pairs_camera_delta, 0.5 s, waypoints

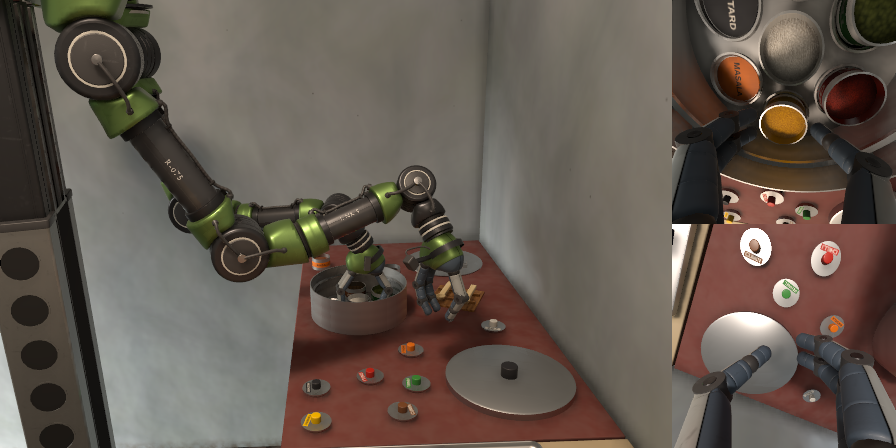R 200 163 1101, 4 95 31, -60 -22 77, 27, tips 0 -23 145, 12 22 147, -12 21 147. L 63 195 1353, -5 98 21, 100 3 8, 58, tips 0 38 145, 12 -37 147, -12 -37 147. Base. Camera 1448, -3 -95 -30

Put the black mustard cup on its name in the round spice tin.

R: position x=+0 y=-1 z=+0 rotation rx=+0.1 ry=-0.8 rz=-0.5 grip=-1 thumb thumb_x=+0 thumb_y=+0 thumb_z=+0 index index_x=+0 index_y=+0 index_z=+0 middle middle_x=+0 middle_y=+0 middle_z=+0 | L: position x=+19 y=-89 z=+41 rotation rx=+1.5 ry=-7.3 rz=-3.5 grip=+6 thumb thumb_x=+0 thumb_y=+3 thumb_z=+0 index index_x=+0 index_y=-3 index_z=+0 middle middle_x=+0 middle_y=-3 middle_z=+0
